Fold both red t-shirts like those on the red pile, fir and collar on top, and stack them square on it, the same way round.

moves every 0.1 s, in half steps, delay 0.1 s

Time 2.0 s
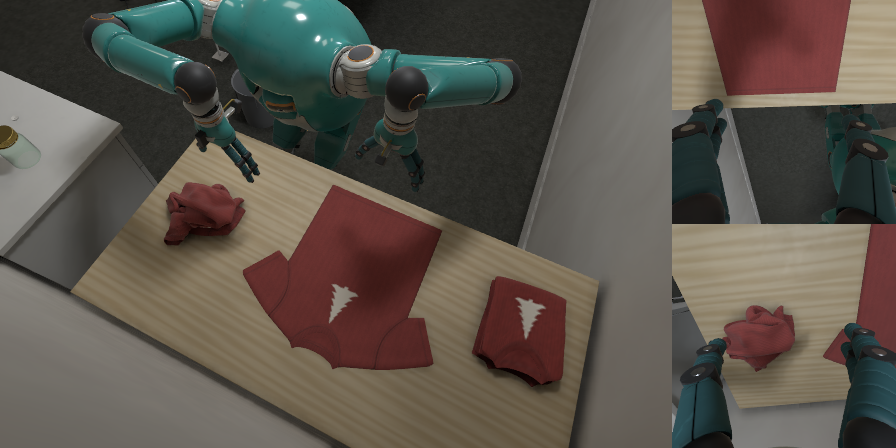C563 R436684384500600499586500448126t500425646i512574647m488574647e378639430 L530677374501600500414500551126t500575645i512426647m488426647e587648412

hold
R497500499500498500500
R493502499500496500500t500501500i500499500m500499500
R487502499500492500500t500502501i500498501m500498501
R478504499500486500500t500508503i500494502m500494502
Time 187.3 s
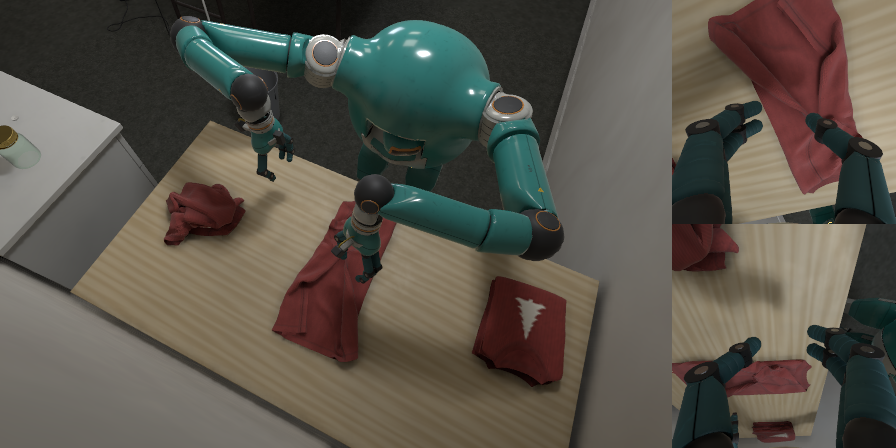C563 R464699392513599494544500590051t500465645i512534647m488534647e413656453 L512705325489597478432509573048t500533645i512468647m488468647e590655324

L507500422502474505500
L502502427501476506500
L500504426501476506500
L499506424501474506500
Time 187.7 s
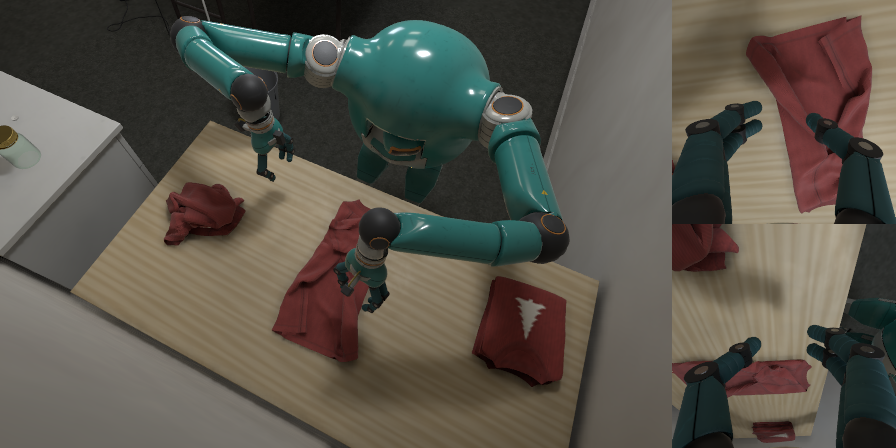C563 R464699392513599494544500590051t500465645i512534647m488534647e413656453 L513705306489597478417504556049t500534645i512468647m488468647e593657323

L497510425501474506500
L495512430501478506500
L495510441501482506500e489500500
L496508451500484504500e490500502
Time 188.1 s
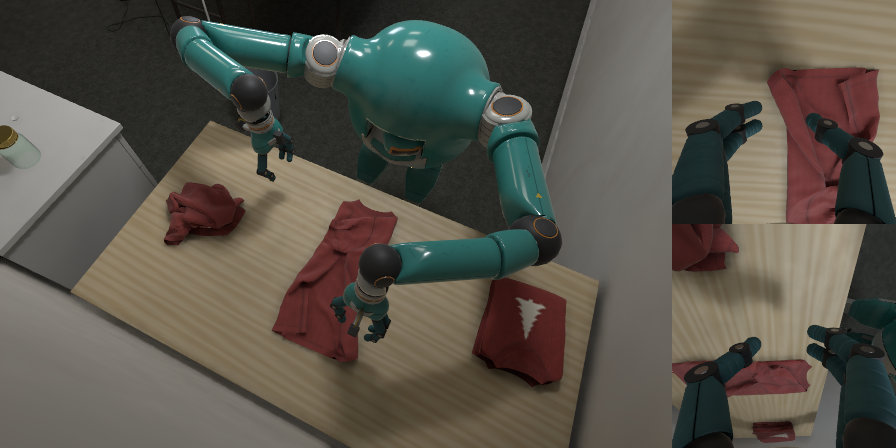C563 R464699392512599494544500590051t500465645i512534647m488534647e413656453 L513707292489597477409500542049t500534645i512468647m488468647e591659323

L496506467499490503500
L496506482501494502500
L499502492
hold
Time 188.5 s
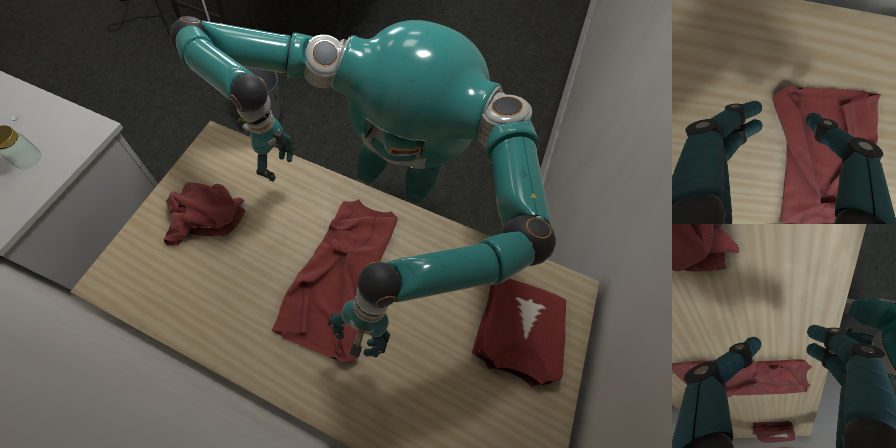C563 R464699392513599494544500590051t500465645i512534647m488534647e413656453 L512708285489597477407498536049t500534645i512468647m488468647e589659323

hold
L503500501501500502500
L504500500502498505500t500499500m500501500
L510500502504496509500
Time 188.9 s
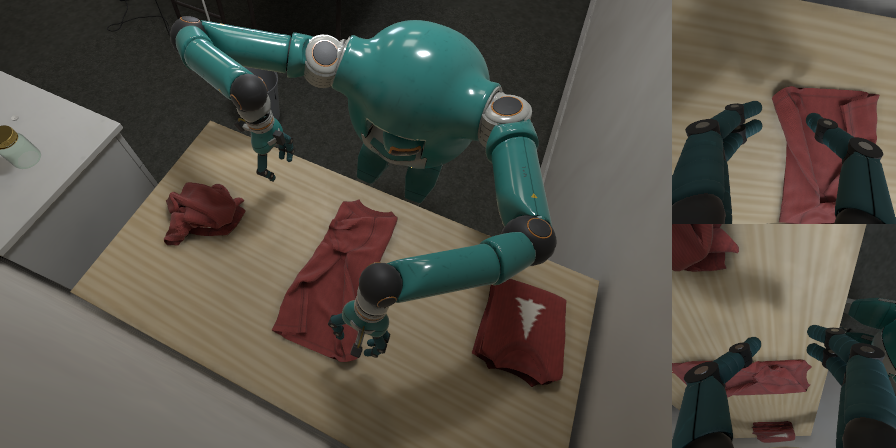C563 R464699392513599494544500590051t500465645i512534647m488534647e413656453 L512708285488597477407496535049t500534645i512468647m488468647e589659323

L515500504507496515500i500501500
L518502505508494518500t500496499i500504499m500503499
L517504503512492521500t500498500i500503500m500502500
L515508504512492521500t500497500i500503500m500503500
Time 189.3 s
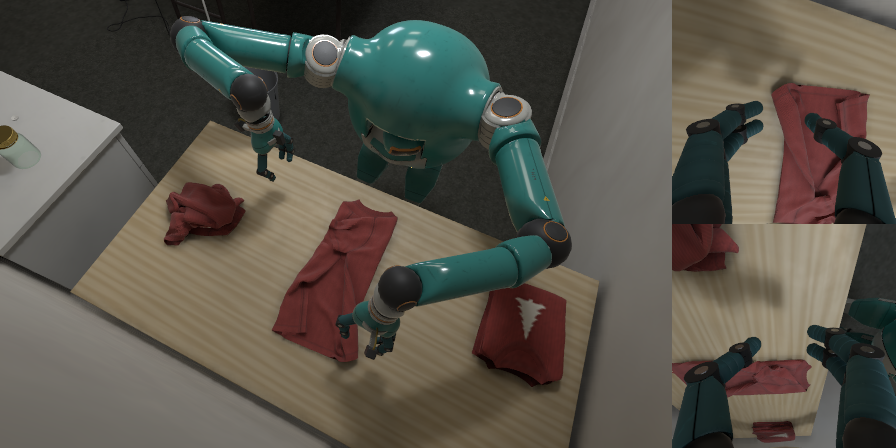C563 R464699392513599494544500590051t500465645i512534647m488534647e413656453 L515708286477596481406484531044t500531645i512470647m488469646e597661323

L514508502512492521500
L512510503512494523500t500497500i500503500m500502500
L512512501511494524500t500498500i500502500m500502500
L509516500511492524500t500497499i500503499m500503499
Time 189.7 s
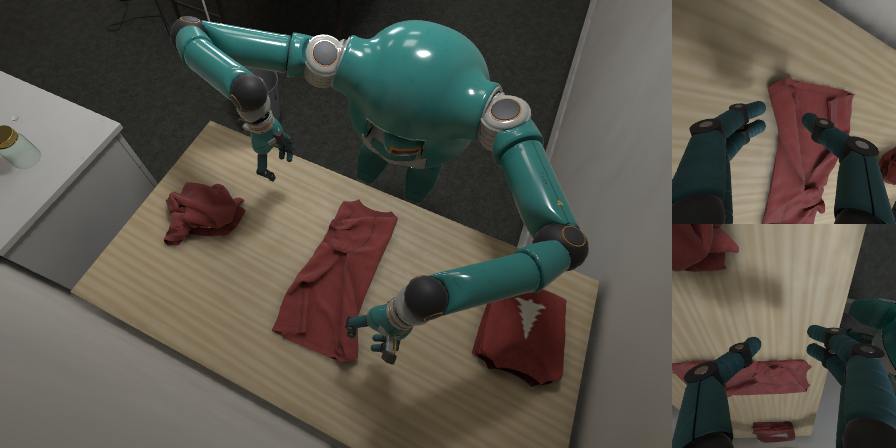C563 R464699392513599494544500590051t500465645i512534647m488534647e413656453 L518710287462592488409466524039t500528645i512473647m488472646e607665323

L507516501512492523500t500499500i500501500m500502500
L504518500512492523500t500498500i500503500
L504520500512492523500i500502501m500502501
L504522500512492523500t500498500i500502500m500502500
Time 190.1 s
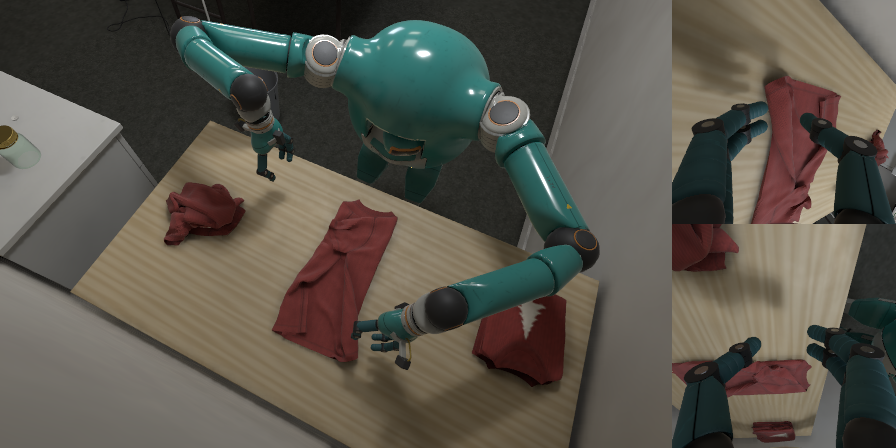C563 R464699392513599494544500590051t500465645i512534647m488534647e413656453 L519714288447585493416448514035t500526645i512475647m488474646e616671324

L504524498510494522500m500503500
L502526499510494522500t500498500i500503499
L502528499512492521500t500499501i500501500
L497534499508494514500t500497499i500503499m500502499
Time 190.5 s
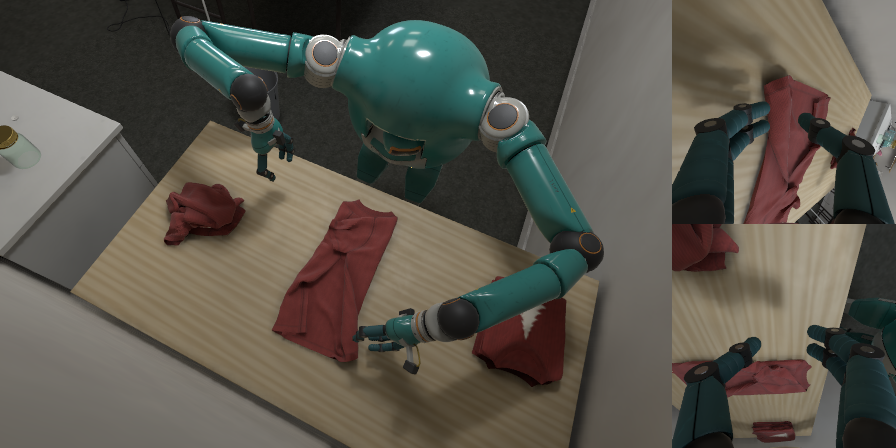C563 R464699392513599494544500590051t500465645i512534647m488534647e413656453 L519720288433574496426433504030t500524645i512477646m488477646e623679326

L491536500t500500501i500499500m500500501
L489530500t500501500i500499500m500500501
L491522500
L491512500
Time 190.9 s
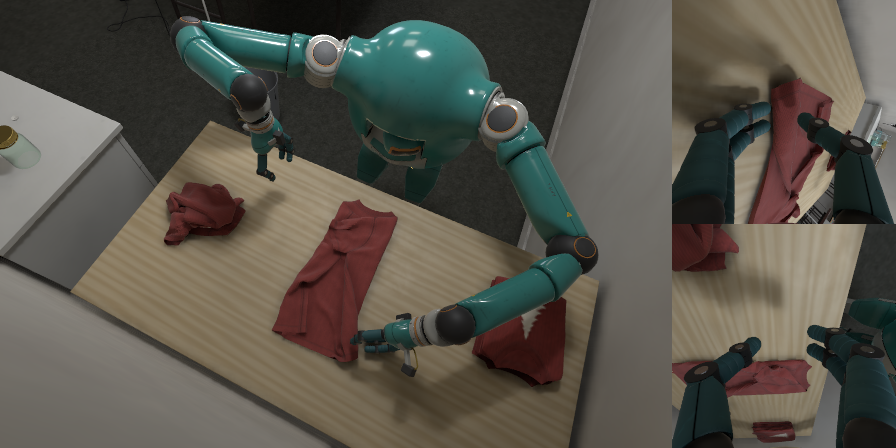C563 R464699392513599494544500590051t500465645i512534647m488534647e413656453 L517727288431572497428431502030t500524645i512477646m488477647e622683326

L489504500m500500499
L485500500
L478498501
L476500500
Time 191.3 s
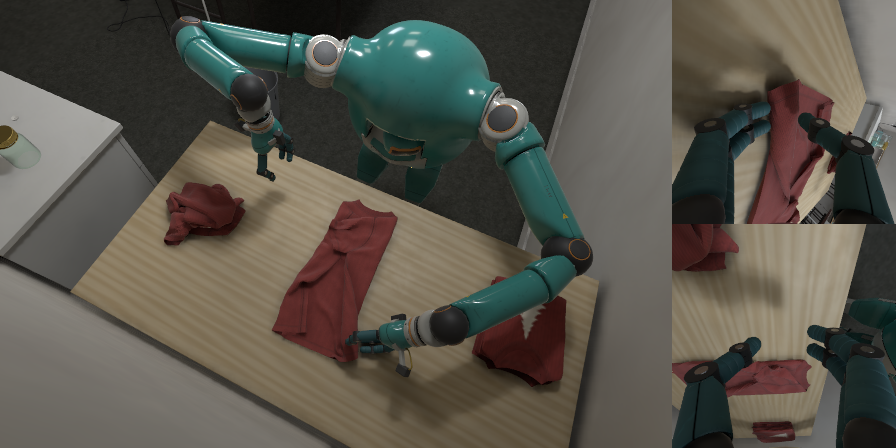C563 R464699392513599494544500590051t500465645i512534647m488534647e413656453 L515727288431572497428431502030t500525645i512477646m488477646e621683326

L478500499
L483500501
L487500501
hold
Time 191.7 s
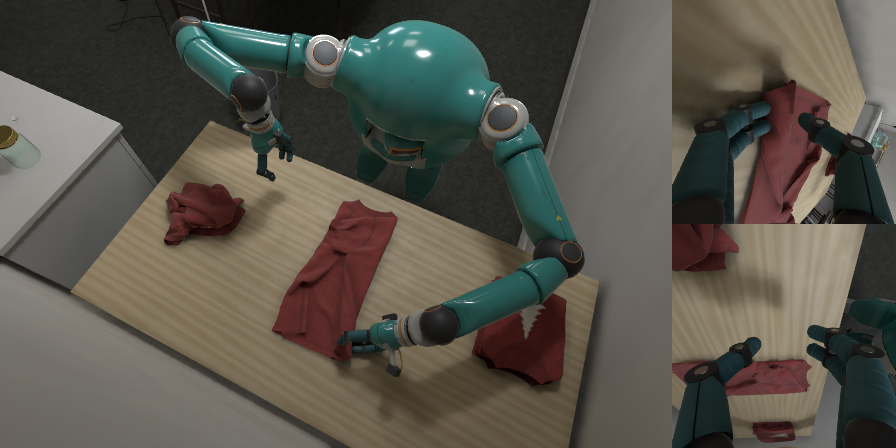C563 R464699392513599494544500590051t500465645i512534647m488534647e413656453 L510727288431572497428431502031t500525645i512477646m488477646e616684325

hold
L500500500
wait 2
L500498500499500498500
L499498498499500494500t500501500i500499500m500499500
L497496497498502486500
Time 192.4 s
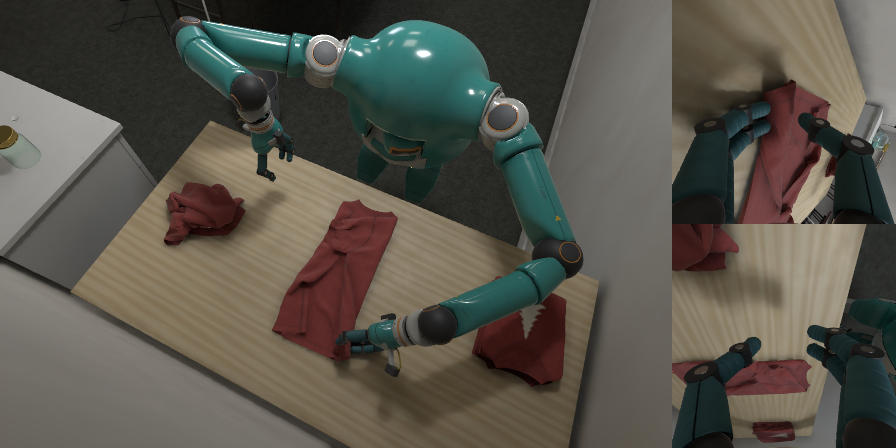C563 R464699392513599494544500590051t500465645i512534647m488534647e413656453 L510727288432573496427432503031t500525645i512477646m488477646e616683325

L495494498497502479500t500502500i500498500m500498500
L493496499496502476500
L495498498495502474500i500498500m500498500
L495498498497502473500
